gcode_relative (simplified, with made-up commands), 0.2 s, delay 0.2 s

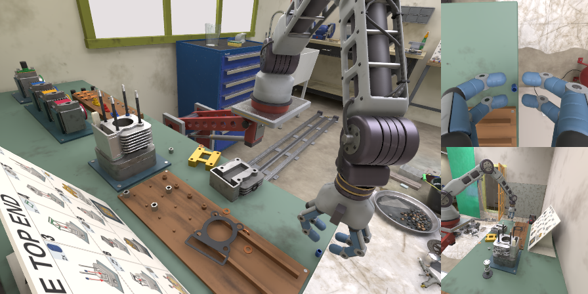R 705 -442 36, 0 4 -100, 100 1 0, 21, tips 19 -18 131, 18 18 131, -18 18 131, -18 -18 131. Camera 717 -840 445, -53 66 -53, 75 66 7

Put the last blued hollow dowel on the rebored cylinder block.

G91 G1 X-0.1 Y-0.1 Z-14.3
